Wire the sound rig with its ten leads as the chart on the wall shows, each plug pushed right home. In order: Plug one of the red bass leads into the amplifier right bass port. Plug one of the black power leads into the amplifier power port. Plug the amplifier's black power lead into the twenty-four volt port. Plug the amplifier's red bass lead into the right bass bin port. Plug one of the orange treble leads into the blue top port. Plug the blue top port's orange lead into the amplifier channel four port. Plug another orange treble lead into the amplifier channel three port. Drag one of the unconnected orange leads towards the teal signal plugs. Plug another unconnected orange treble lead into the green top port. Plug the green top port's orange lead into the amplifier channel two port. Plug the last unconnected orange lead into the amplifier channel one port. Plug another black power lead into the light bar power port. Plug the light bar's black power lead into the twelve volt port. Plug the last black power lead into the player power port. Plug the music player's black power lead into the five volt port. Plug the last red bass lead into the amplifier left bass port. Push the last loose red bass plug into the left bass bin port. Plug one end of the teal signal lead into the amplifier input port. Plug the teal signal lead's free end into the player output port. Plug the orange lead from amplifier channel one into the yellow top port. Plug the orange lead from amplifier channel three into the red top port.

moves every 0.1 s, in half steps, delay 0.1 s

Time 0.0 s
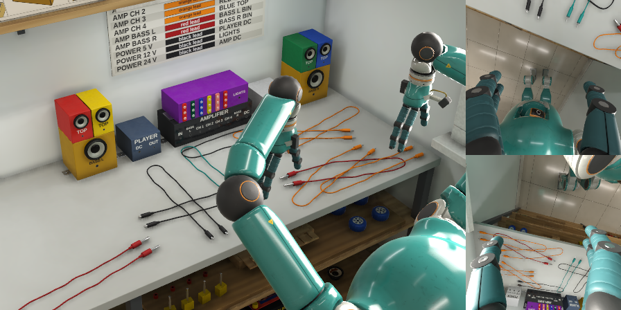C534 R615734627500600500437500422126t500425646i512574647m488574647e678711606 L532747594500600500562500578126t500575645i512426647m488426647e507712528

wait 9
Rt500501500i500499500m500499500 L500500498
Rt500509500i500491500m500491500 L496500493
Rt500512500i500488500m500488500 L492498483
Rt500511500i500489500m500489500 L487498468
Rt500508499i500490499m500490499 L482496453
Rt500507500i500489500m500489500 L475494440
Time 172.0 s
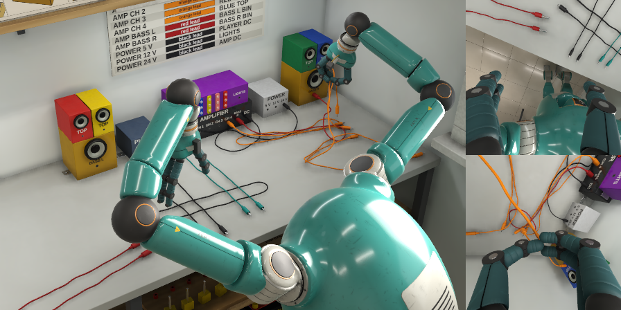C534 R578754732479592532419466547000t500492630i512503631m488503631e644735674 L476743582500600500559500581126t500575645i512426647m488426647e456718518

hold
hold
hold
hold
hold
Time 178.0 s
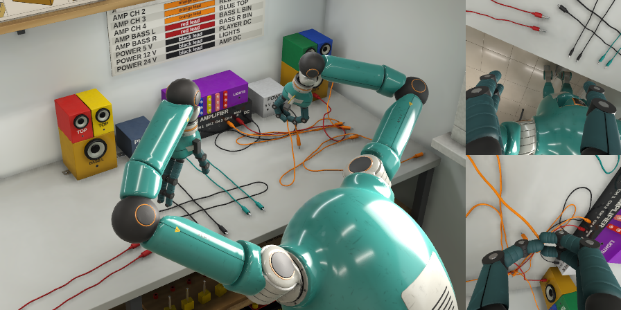C534 R544776705479593529414468540000t500492630i512503631m488503631e630740688 L476743582500600500559500581126t500575645i512426647m488426647e456718518

R474560444494500489500
R474562446493500487500
R472564449493500485500e436528534
R472566449492498483500e432532533
R475564452492498483500
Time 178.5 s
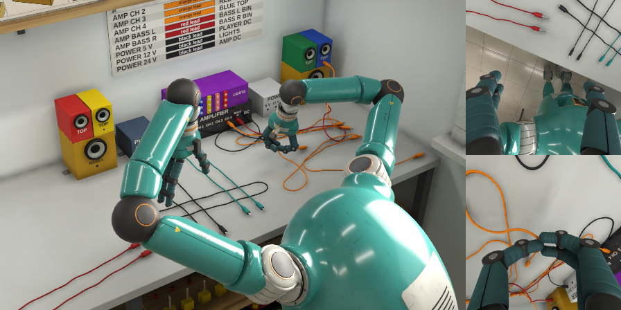C534 R536794689491597524410482541000t500492630i512503631m488503631e612748698 L476743582500600500559500581126t500575645i512426647m488426647e456718518

R479558460490500484500
R483546469493500487500
R489532478496500491500
R493518487497500495500t500507496
R497508495t500503497i500499498m500500498
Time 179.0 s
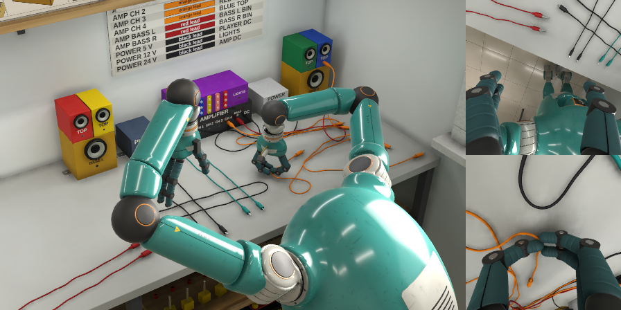C534 R532805681502598519409494541000t500492630i512503631m488503631e600755702 L476743582500600500559500581126t500575645i512426647m488426647e456718518

Rt500495499i500508499m500508500
Rt500490500i500514500m500514500
Rt500488501i500515501m500514501
Ri500511500m500510500
Rt500497500i500505500m500504500
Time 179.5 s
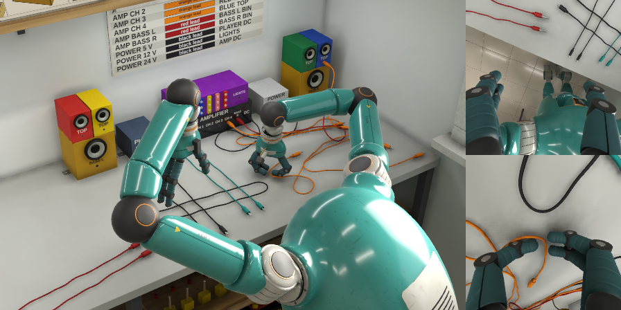C534 R532806681502598518409494541016t500482630i512515631m488516631e599756702 L476743582500600500559500581126t500575645i512426647m488426647e456718518

hold
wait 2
R500496500
R500478502
R502460508
R512454528500500498500
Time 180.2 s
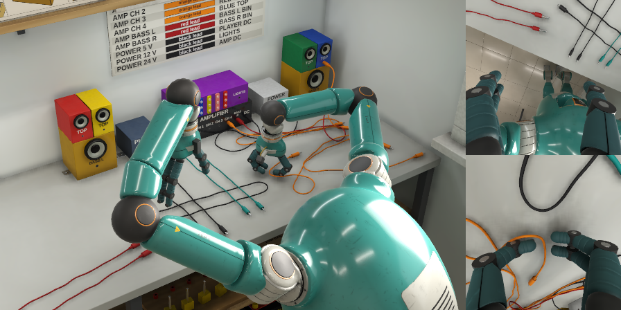C534 R532803681502598518409494541020t500481629i512518631m488518630e599755702 L476743582500600500559500581126t500575645i512426647m488426647e456718518

R523456550499500496500
R531466565
R532476571499500496500
R535482574
R532482573499500496500
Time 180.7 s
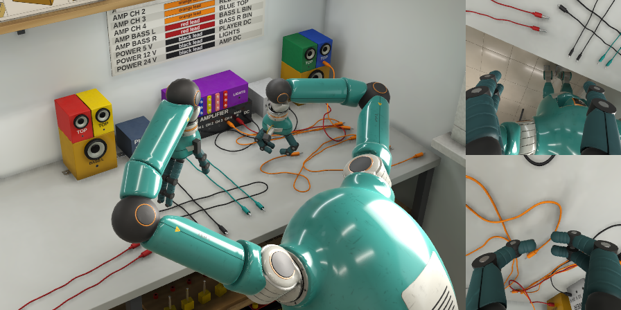C534 R538794694505598517409497541020t500481629i512518631m488518630e608751700 L476743582500600500559500581126t500575645i512426647m488426647e456718518

R528482563
R523486550500500498500
R515490533
R509494521
R504498509
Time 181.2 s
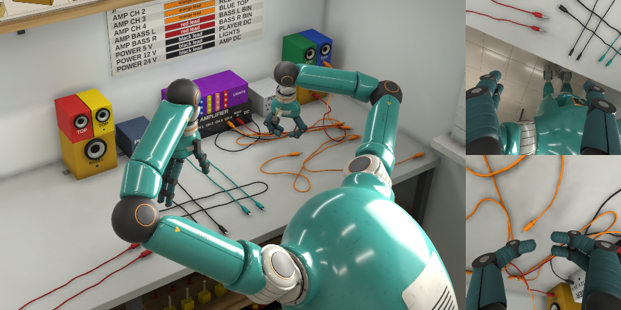C534 R545790710507599516409500541020t500481629i512518631m488518630e615748697 L476743582500600500559500581126t500575645i512426647m488426647e456718518

hold
hold
hold
hold
R503502497500518500500
R507504494500536500500
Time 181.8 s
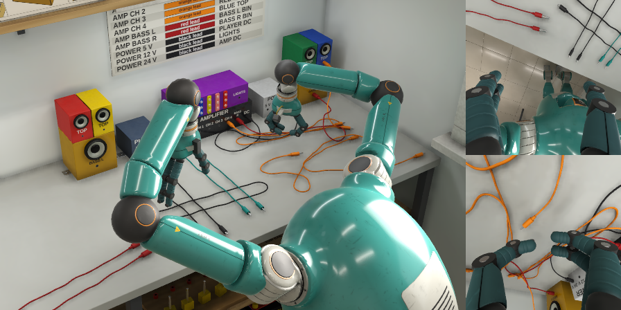C534 R546790711507598516410499543020t500481629i512518631m488518630e615748697 L476743582500600500559500581126t500575645i512426647m488426647e456718518

R510506490500552498500
R512506489498564498500
R514506489498568500500
R514506489500568500500
R512506491500560500500
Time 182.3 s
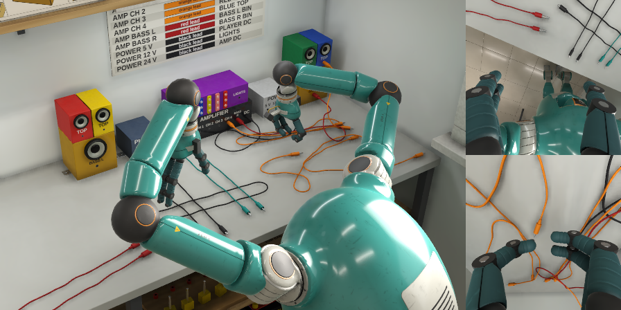C534 R550791708515598509451500587020t500481629i512518631m488518630e614749698 L476743582500600500559500581126t500575645i512426647m488426647e456718518

R511504494500548500500
R507502494500532500500
R503502497500518500500
hold
hold
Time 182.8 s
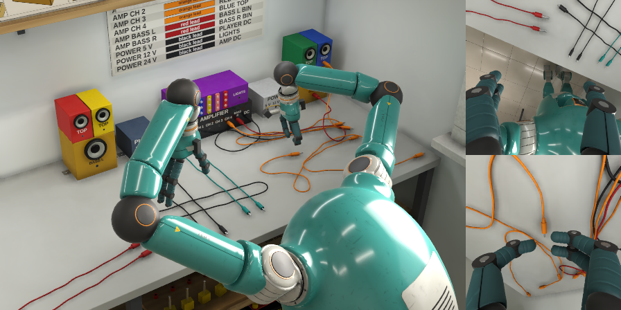C534 R551792707517598504476500597020t500481629i512518631m488518630e615748697 L476743582500600500559500581126t500575645i512426647m488426647e456718518

hold
R500520500498502500500
R502540502
R502550502500502498500
R500548502500504500500
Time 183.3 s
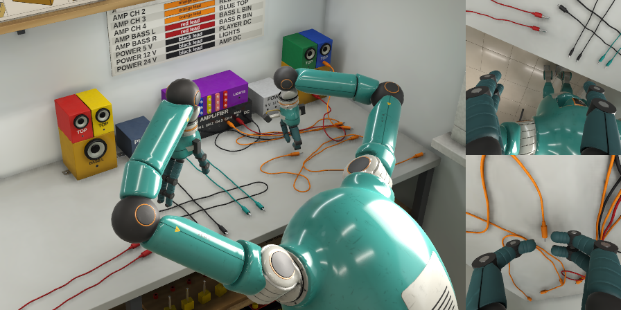C534 R552798707517598503477501597020t500481629i512518631m488518630e616749697 L476743582500600500559500581126t500575645i512426647m488426647e456718518

R498544502
R500538500500500500500
R500526500
R500514500
R500508500
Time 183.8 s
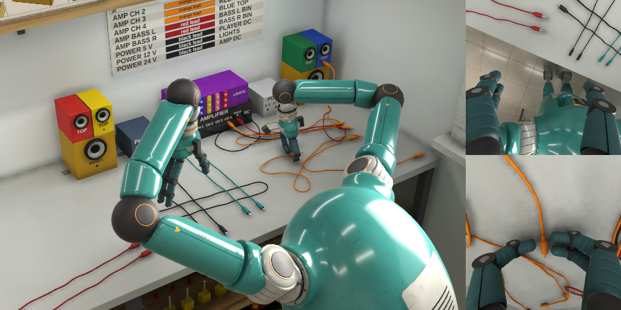C534 R552808707517598503478501598020t500481629i512518630m488518630e616751697 L476743582500600500559500581126t500575645i512426647m488426647e456718518

Ri500500501
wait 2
R500502498t500505500i500496501m500495500
R498502498
R498502498m500495500
Rt500503500i500496501m500495500
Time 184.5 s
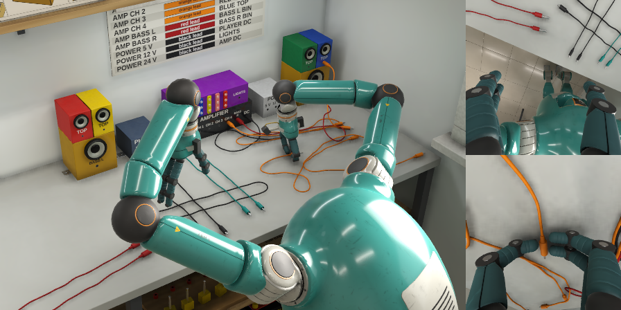C534 R552808707517598503478500598012t500485629i512515629m488514631e616751697 L476743582500600500559500581126t500575645i512426647m488426647e456718518

Rt500503500i500496501m500495500
R500500498t500503500i500496501m500495500
Rt500499500i500496501m500499500
Ri500496501m500501500
Rt500503498i500499499m500497498
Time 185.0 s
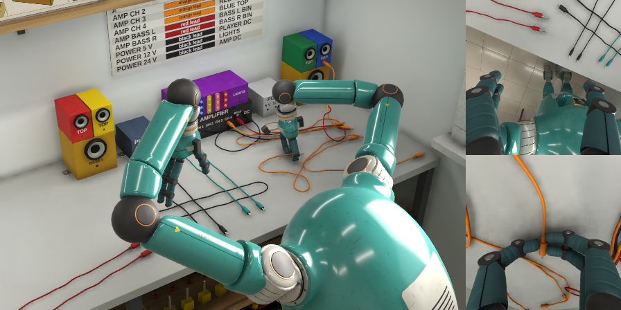C534 R551808707517598503478501598007t500486630i512510630m488511631e616751697 L476743582500600500559500581126t500575645i512426647m488426647e456718518

Rt500509494i500496497m500493496
Rt500514491i500493495m500489494
Rt500513492i500491495m500488494
Ri500491495
R500484500t500510494i500494497m500490495
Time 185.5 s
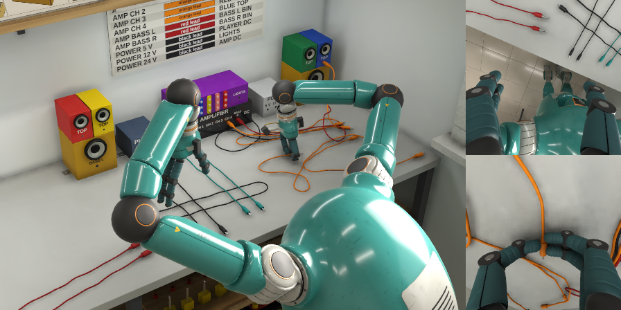C534 R551808707517598503478501597004t500488629i512509629m488510631e616751697 L476743582500600500559500581126t500575645i512426647m488426647e456718518

R500456500
R499430504500490500500t500510494
R494414510502472500500
R487424515502452500500
R482454520500436500500i500493497
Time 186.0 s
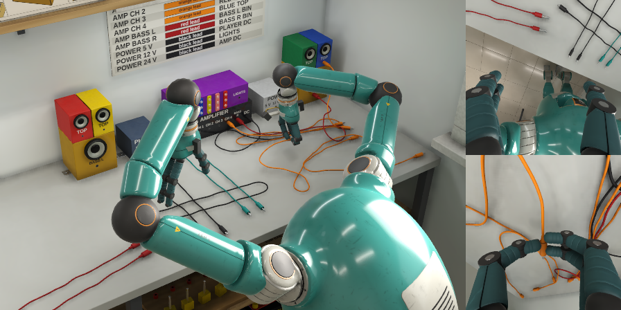C534 R550792708516598506464500593004t500488629i512509629m488510631e615749698 L476743582500600500559500581126t500575645i512426647m488426647e456718518

R480478523500428500500t500512493i500492496m500489494
R480486523502426500500m500488494
R480488523502426500500t500514491i500490495m500487493
R480490523500426500500
R481490525500426500500
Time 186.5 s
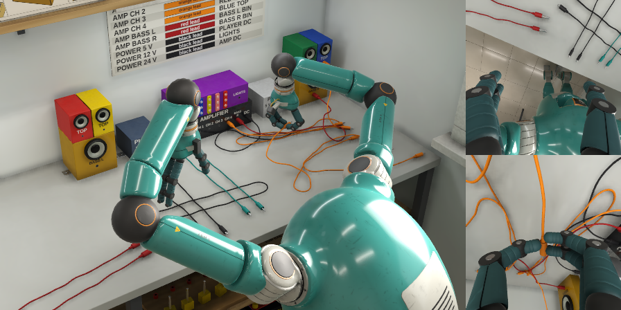C534 R544786715508599515410500544003t500489630i512509630m488510631e611750699 L476743582500600500559500581126t500575645i512426647m488426647e456718518

R481490525502424500500m500486492
R481490525502424502500t500513492i500491495m500487493e503492497
R480490523500426502500t500512493i500492496m500488494
R482488522500432500500t500513491i500491495m500487493
R484492520502442500500t500514490i500490494m500486492
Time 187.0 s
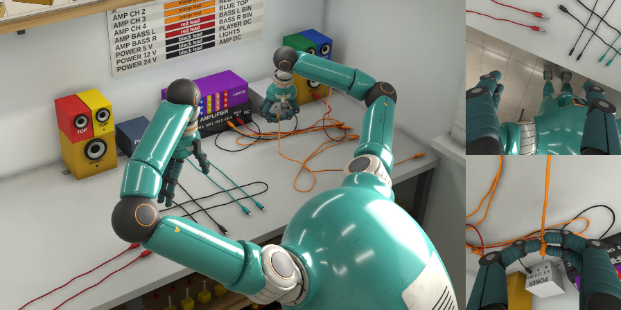C534 R539783721497599517401500483003t500489630i512509630m488510632e611750699 L476743582500600500559500581126t500575645i512426647m488426647e456718518

R487494515502456500500
R493496508500472500500t500513491i500491495m500487493
R497496505500486500500t500511493i500493496m500489494
R498498502500494500500
R500500500
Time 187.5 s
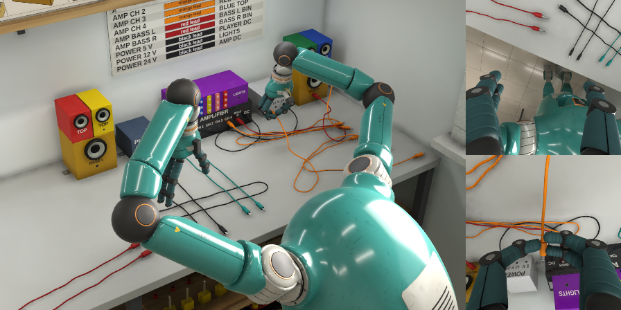C534 R537782724492599515411500454003t500488630i512508630m488510632e610751699 L476743582500600500559500581126t500575645i512426647m488426647e456718518

hold
hold
B500500505
B500500519
B500499536
B500499548
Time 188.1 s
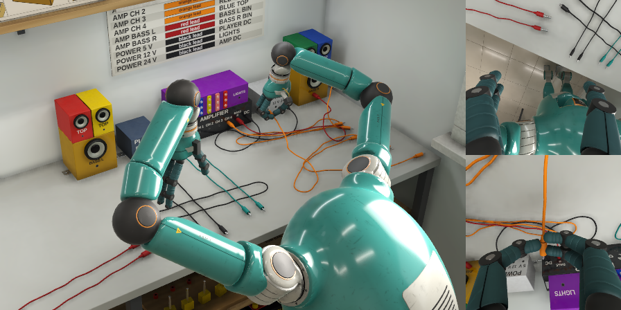C534 R531782723491599515413500451003t500488630i512508630m488510632e603750701 L476743578500600500555500583126t500575645i512426647m488426647e459718512

B501499550
B501500540
B500500522
hold
hold
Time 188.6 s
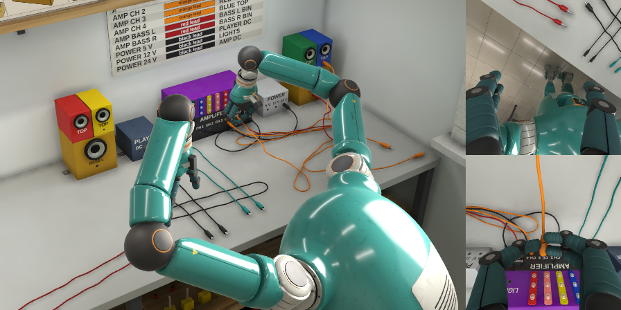C534 R509782715490599514420500440003t500488630i512508630m488510632e585751703 L474743565500600500544500590126t500575645i512426647m488426647e465718498

hold
hold
hold
hold
R500504500502500498500
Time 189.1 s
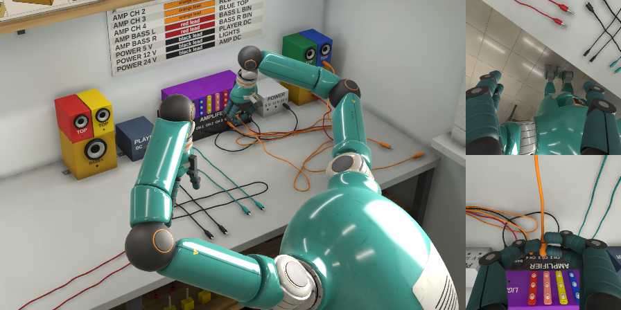C534 R510782715490599514420500440003t500488630i512508630m488510632e586751703 L474743565500600500544500590126t500575645i512426647m488426647e465718499

R497520505506500489500
R490540512512500479500
R476554530511500483500
R465560547507500492500
R471560545
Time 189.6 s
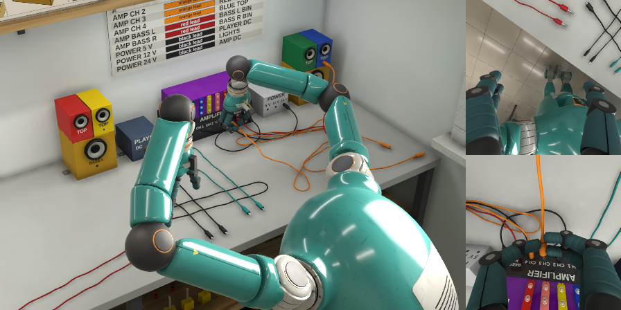C534 R506791720501598520421513440003t500488630i512508630m488510632e579754704 L474743565500600500544500590126t500575645i512426647m488426647e465718499

R479554533t500512492i500492495m500488493
R486538521t500513491i500491495m500487493
R492520512500500500500t500511493i500493496m500489494
R497508505
hold
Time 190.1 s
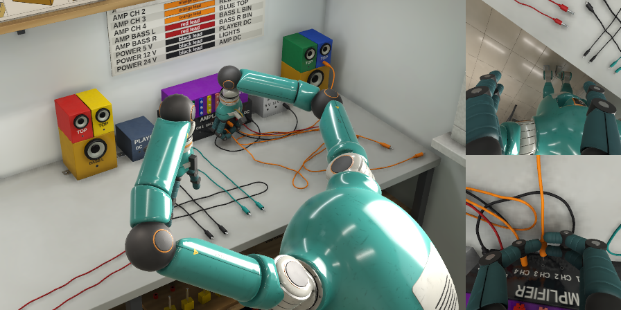C534 R502802727502598520421514440003t500488630i512508630m488510632e574760705 L474743565500600500544500590126t500575645i512426647m488426647e465718499

R500500500
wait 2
R497498505
R496498509500502500500
R494498510
R493498508
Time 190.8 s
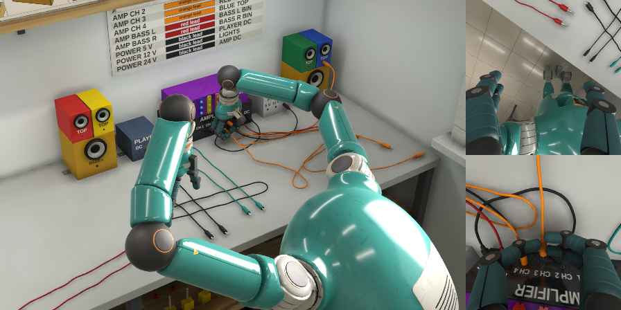C534 R501802728502598521420514441003t500488630i512508630m488510632e573760704 L474743565500600500544500590126t500575645i512426647m488426647e465718499

R493498508
R492498510500502500500
R492498510
R494502510
R496506509
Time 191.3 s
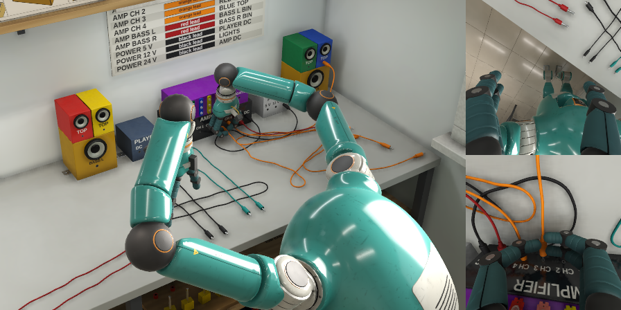C534 R500801730502598520420514442003t500488630i512508630m488510632e570761704 L474743565500600500544500590126t500575645i512426647m488426647e465718499

R495504507
R495500507
R495498507i500492496
R497498505500500500500t500513492i500491495m500487493
Rt500514490i500490494m500486492
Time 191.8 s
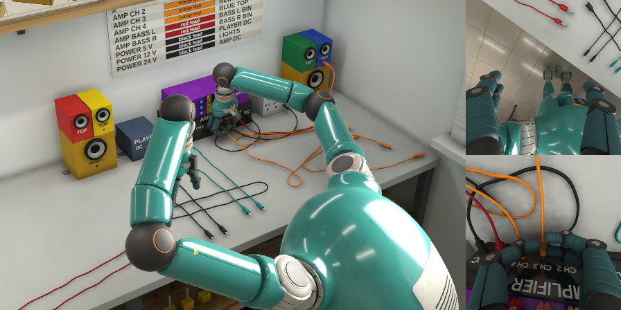C534 R498802732502598520420514442003t500488630i512508630m488510632e569761704 L474743565500600500544500590126t500575645i512426647m488426647e465718499

Rt500515490
hold
R497498503
R495498507
R494498510
R492498510502500502500
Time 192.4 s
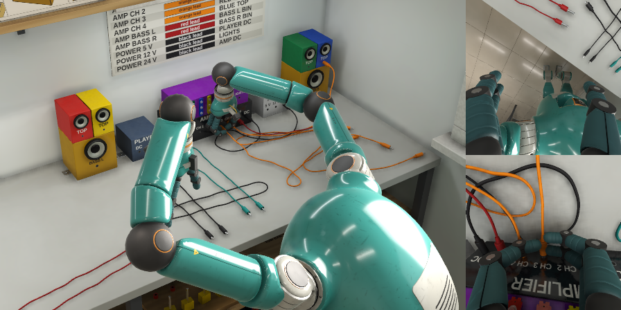C534 R498802733503598520420514442003t500489630i512508630m488510632e568761704 L474743565500600500544500590126t500575645i512426647m488426647e465718499

R492498510
R492498512503500503500
R491498514503500503500
R489498515505500503500
R489498517
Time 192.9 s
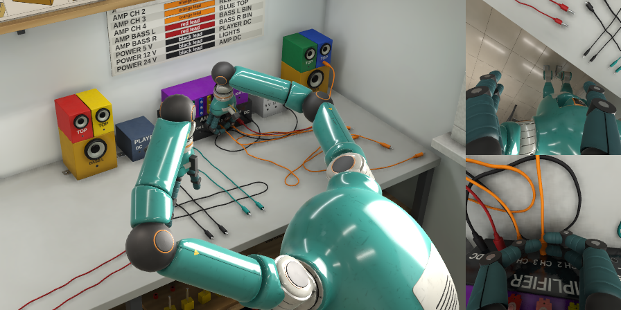C534 R497802734501598522420514442003t500489630i512508630m488510632e567762704 L474743565500600500544500590126t500575645i512426647m488426647e465718499

R491498514503500503500
R489498517
hold
hold
R498502502500500500500
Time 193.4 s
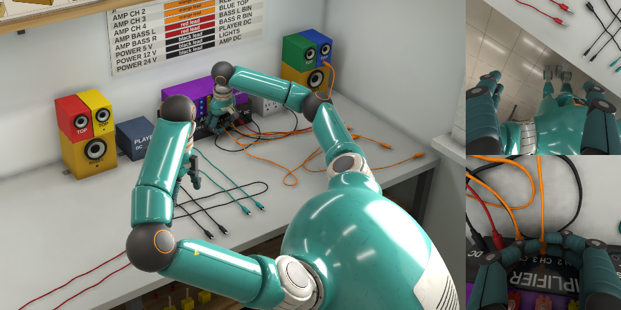C534 R497802735501597522420514442004t500489630i512509630m488510632e567762704 L474743564500600500544500590126t500575645i512426647m488426647e465718499

hold
hold
hold
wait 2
R495500507
R494500510
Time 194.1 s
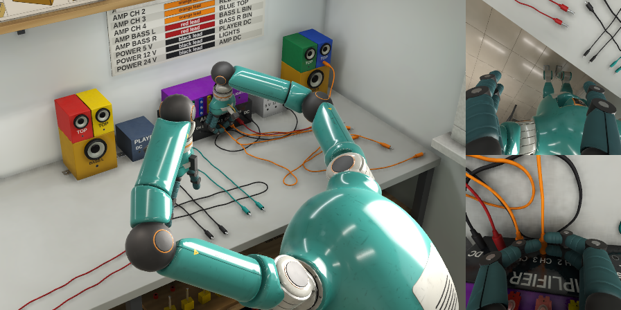C534 R497802735501597522420514442003t500489630i512509630m488510632e567762704 L474743565500600500544500590126t500575645i512426647m488426647e465718499

R494500510502502502500
hold
hold
R497500505i500489494
R500500500t500510492i500494495m500490493
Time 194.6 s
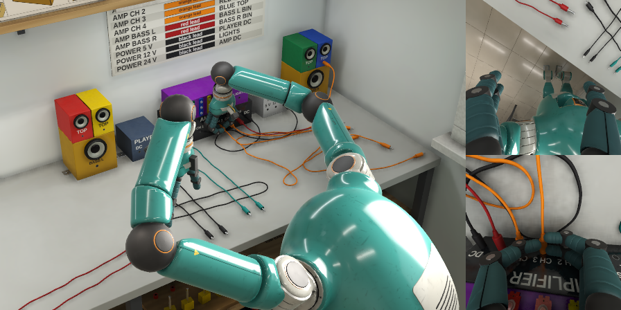C534 R497802735501597523420514442003t500489630i512509630m488510632e567762704 L474743564500600500544500590126t500575645i512426647m488426647e465718499

R502500500t500501497i500502499m500499497
Rt500495499i500507500m500506498
Rt500494500i500508501m500507499
Rt500493500i500507501m500507499
Rt500497500i500503501m500503500
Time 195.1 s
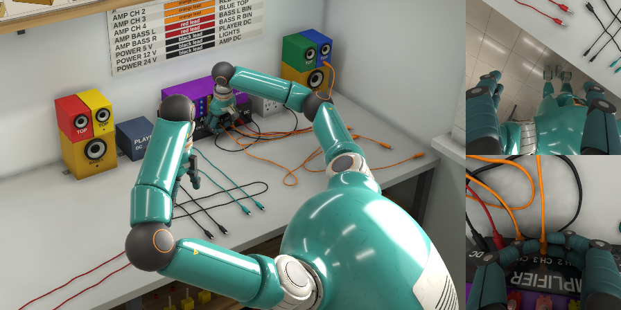C534 R497802735501597523419514443014t500484629i512515630m488515631e568762704 L474743565500600500544500590126t500575645i512426647m488426647e465718499

hold
R500496498
R503478495
R508458488498498500500
R519446473497498503500
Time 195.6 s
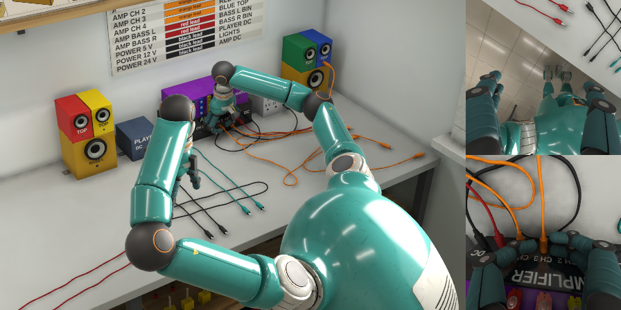C534 R497800734501597523419514443018t500482629i512517631m488517630e568761704 L474743565500600500544500590126t500575645i512426647m488426647e465718499

R531442456495500505500t500499500i500501499
R539446446492502510500
R541454442490500510500i500501500m500501500
R538464447492500508500
R531470456493500506500
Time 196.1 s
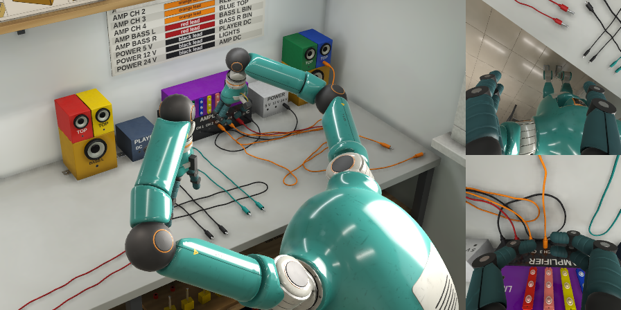C534 R505786723494598518419506442019t500481629i512517630m488517630e578755704 L474743565500600500544500590126t500575645i512426647m488426647e465718499

R520480471493500506500
R511490483
R505496493
hold
hold
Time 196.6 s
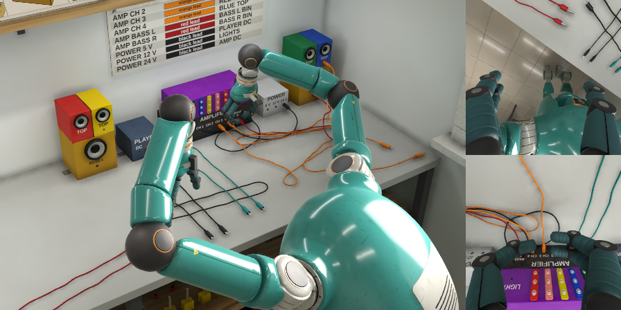C534 R510781715490598514419500441019t500481629i512518631m488518630e585752703 L474743565500600500544500590126t500575645i512426647m488426647e465718499

R500500500
B500500499
B500500489
B500500471
B500500455
B500500449
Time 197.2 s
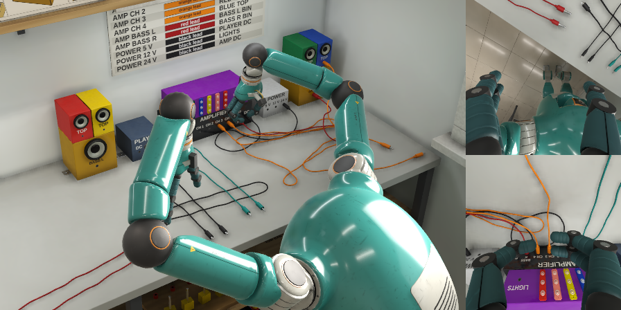C534 R519781719491599514416500446019t500481629i512518631m488518630e596752702 L474743571500600500549500587126t500575645i512426647m488426647e461718507

B501501454
B501501468
B500500486
hold
hold
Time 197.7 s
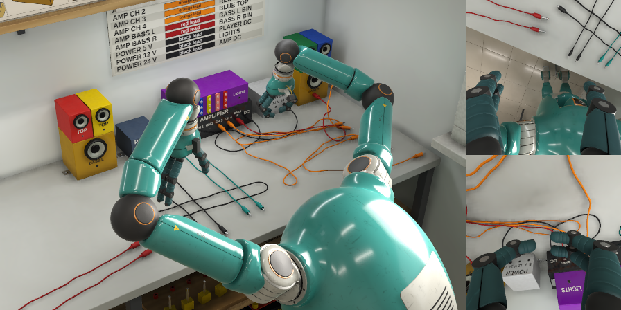C534 R538781725492599515410500457019t500481629i512518631m488518630e610751700 L476743583500600500559500581126t500575645i512426647m488426647e456718519

hold
hold
hold
R504500499500504500500
R520506500500518500500
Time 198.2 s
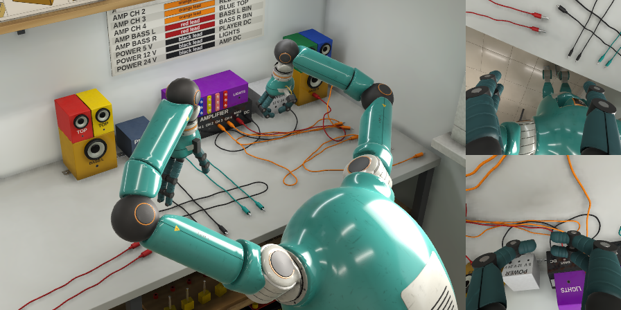C534 R538781725493599515410500457019t500481629i512518631m488518630e610752700 L476743583500600500559500581126t500575645i512426647m488426647e456718519

R541514499500536500500
R561520499500554500500
R573522498500566500500
R579522497498572500500
R579524497498572500500
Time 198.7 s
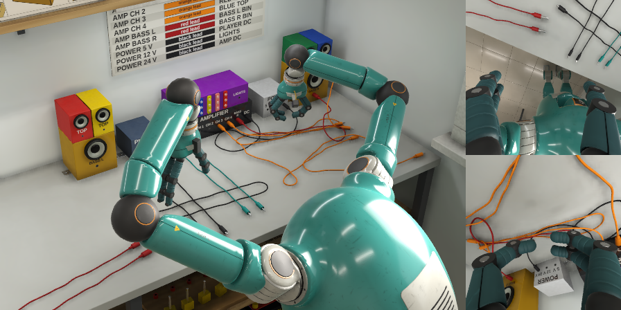C534 R550784725499598518400500494019t500481629i512518631m488518630e621746695 L476743583500600500559500581126t500575645i512426647m488426647e456718519

R580524499498572500500
R578524499500572500500
R567520500500562500500
R553516501498550500500
R537510500498534498500e513490485
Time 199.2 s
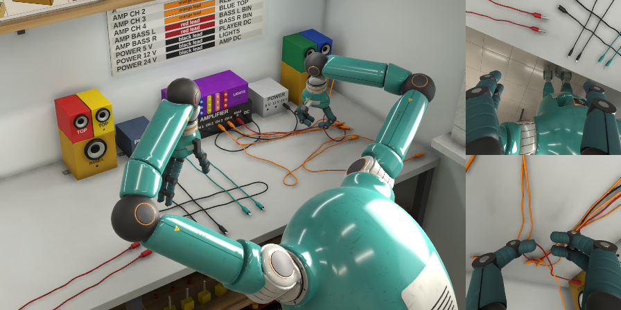C534 R573791724510598514420500560019t500481629i512518631m488518630e635733681 L476743583500600500559500581126t500575645i512426647m488426647e456718519

R520506500500520498500e509500494
R508502500
R502500500500502500500
hold
hold
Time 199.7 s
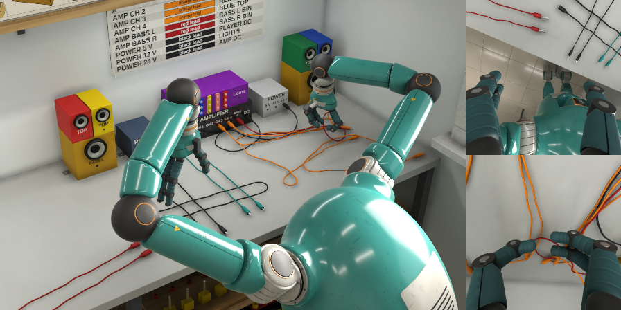C534 R577792724512598512429500570019t500481629i512518631m488518630e636733681 L476743583500600500559500581126t500575645i512426647m488426647e456718519

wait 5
R499520504500504500500
R500540508500508500500
R502548508500508500500
R501546506500508500500
R501546504
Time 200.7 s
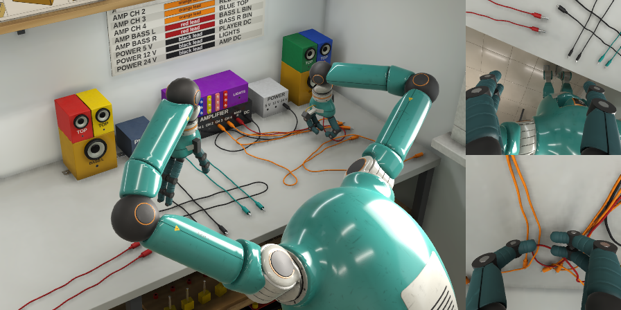C534 R577800726513598512432500573019t500481629i512518631m488518630e635733682 L476743583500600500559500581126t500575645i512426647m488426647e456718519

R500540502
R500528500
R500516500t500504500i500496500m500496500
R500508500t500505500i500495500m500495500
R503506495500500500500
